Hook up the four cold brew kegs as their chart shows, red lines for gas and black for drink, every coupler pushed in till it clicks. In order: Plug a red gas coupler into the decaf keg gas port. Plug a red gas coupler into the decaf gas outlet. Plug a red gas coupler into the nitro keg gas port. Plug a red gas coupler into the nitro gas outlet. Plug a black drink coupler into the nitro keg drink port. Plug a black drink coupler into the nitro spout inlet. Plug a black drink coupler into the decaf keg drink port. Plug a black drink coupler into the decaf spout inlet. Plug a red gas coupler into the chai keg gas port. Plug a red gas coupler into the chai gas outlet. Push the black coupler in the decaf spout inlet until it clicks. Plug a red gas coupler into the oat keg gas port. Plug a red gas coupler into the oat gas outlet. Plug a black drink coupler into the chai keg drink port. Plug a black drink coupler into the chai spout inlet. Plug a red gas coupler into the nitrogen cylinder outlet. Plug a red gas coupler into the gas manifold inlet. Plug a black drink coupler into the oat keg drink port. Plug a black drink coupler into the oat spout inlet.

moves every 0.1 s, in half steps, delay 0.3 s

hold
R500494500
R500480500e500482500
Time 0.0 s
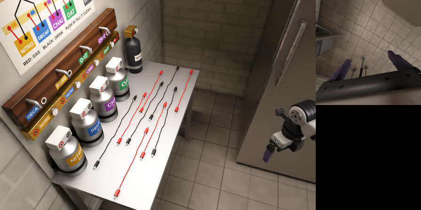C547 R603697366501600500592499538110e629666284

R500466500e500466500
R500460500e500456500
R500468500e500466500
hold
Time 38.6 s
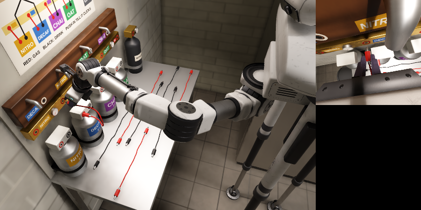C547 R406670412450586514528500596015e508625352

hold
hold
R499500502
R498498503
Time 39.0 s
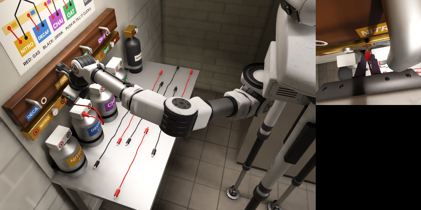C547 R405670412451586513528501596015e507625354

R492498504
R489500505
R484502506
R481500506
R478500507
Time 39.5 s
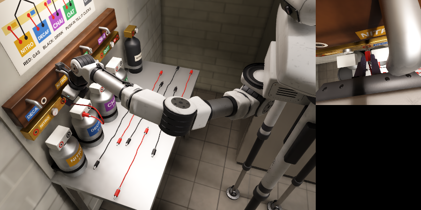C547 R403670413451586513528501596015e506626355

R478500507
R481502506
R481502506e495498511
R484502506500498500500
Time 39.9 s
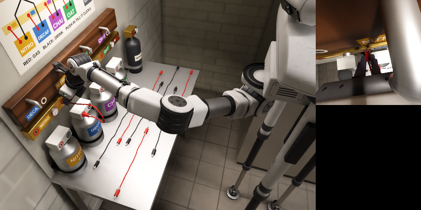C547 R401670414452587513528501596015e504627358

R488502504
R496502499
R504502498
R507502497
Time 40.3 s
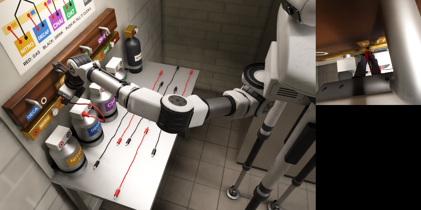C547 R400670414450586514529501596015e505626357

hold
hold
R504502498500500497513
hold
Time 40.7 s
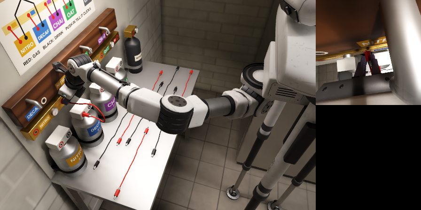C547 R400670414450585514528501596015e505626357

hold
hold
R503496500
R515476496500496500500
R531456490500490500500e515490482
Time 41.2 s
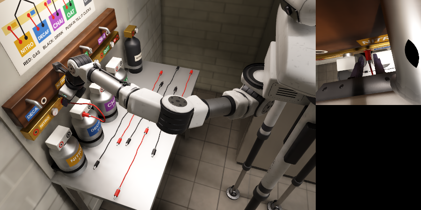C547 R401670414451586514528501596028e505626357

R551448477500482500500e524498463
R565462463500474500500e533500450
R574486447500468500500e542508437
R581510437502464501500
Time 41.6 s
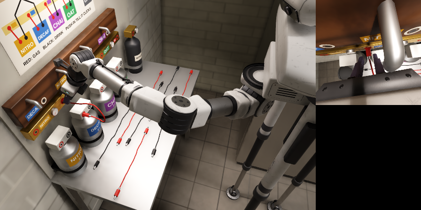C547 R407663412450586510522501598028e508625353

R583524431502462501500
R584528429500462500500
R584528429500462500500
R583532431500460500500e553512449
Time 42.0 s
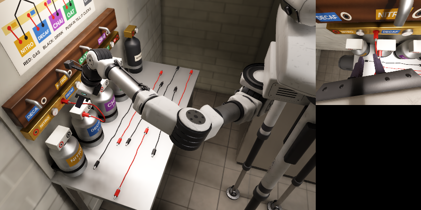C547 R422663400448585499499501600028e518625340

R577538432500460500500e547522455
R568548435500458500500e542520461
R555564439500458500500e532516471
R544576448500458500500e519518479
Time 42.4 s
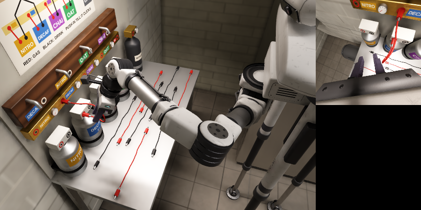C547 R438669387450585485472500596028e529627330

R529586455500462500500e502528490
R516590463500464500500e491534496
R509594467500464500500e483536500
R506596470500464500500e479542502
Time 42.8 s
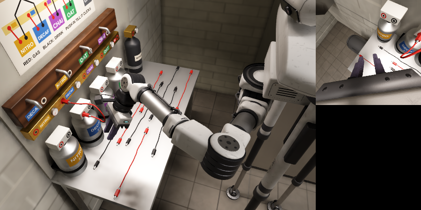C547 R447683376455585471446500584028e533631325

R506596470500466500500e477546506
R505596469499466502500e479548505
R505594469499466502500e477550508
R505594469499466502500e480552508
